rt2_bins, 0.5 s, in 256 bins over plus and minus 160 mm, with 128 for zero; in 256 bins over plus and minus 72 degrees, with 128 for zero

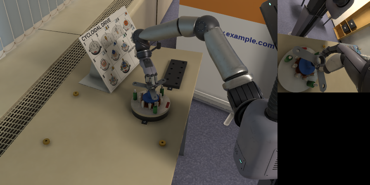R 351 -447 140, 0 0 -100, -29 96 0, 30, tips 13 18 104, 20 60 105, 5 61 105, -8 36 47. Base. Camera 465 594 903, -5 -79 -61, -100 6 0

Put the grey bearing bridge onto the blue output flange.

0 128 127 126 128 128 130 206 128 128 128 128 128 128 128 128 128 128 128 128 128 128 128
